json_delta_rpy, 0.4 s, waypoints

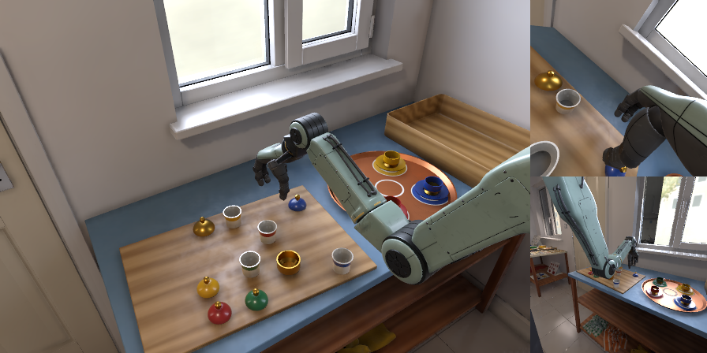R 705 45 855, 0 -1 -100, 100 6 0, 68, tips 19 13 149, 31 100 150, 8 99 150, -13 48 79. Base. Camera -27 502 1543, 69 -41 -60, -54 -84 -4

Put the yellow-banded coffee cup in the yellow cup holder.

{"arm": {"position": {"x": 9.3, "y": 111.7, "z": -3.7}, "rotation": {"roll": 0.5, "pitch": 0.0, "yaw": 6.2}, "thumb": {"thumb_x": 0.1, "thumb_y": 0.1, "thumb_z": 0.0}, "index": {"index_x": 0.0, "index_y": -0.6, "index_z": 0.0}, "middle": {"middle_x": 0.0, "middle_y": -0.6, "middle_z": 0.0}, "ring": {"ring_x": 0.0, "ring_y": -0.1, "ring_z": -0.2}}}
